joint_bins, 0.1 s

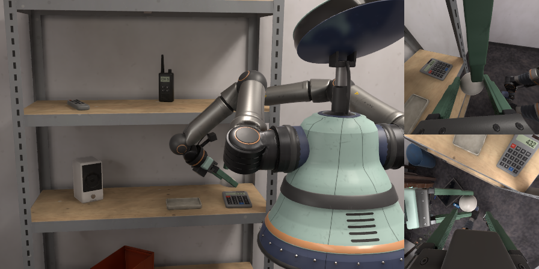R joints 117 -20 -116 54 -40 72 -138, 421 173 208, -6 19 -98, 34 -92 -20, 68. L joints 121 -17 136 116 96 94 -156, 422 198 157, 27 -73 -63, -93 -36 2, 55. Torso joints 374. Camera -1045 480 619, 97 -13 -20, -13 -99 1

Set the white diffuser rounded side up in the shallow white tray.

128 128 128 129 128 127 128 217 129 125 131 131 130 126 125 167 129
